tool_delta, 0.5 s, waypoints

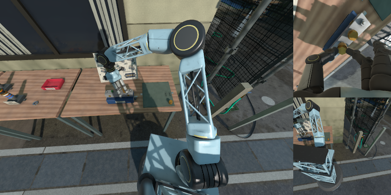R -248 620 544, 0 100 -1, 66 0 -75, 21, tips 0 -23 175, 30 99 175, 0 21 178, -30 95 176. Base. Camera 1626, 0 82 57, 100 0 0

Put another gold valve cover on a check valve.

R501499516500500500485t500514495i500500500m500478490r500500500 B500500500
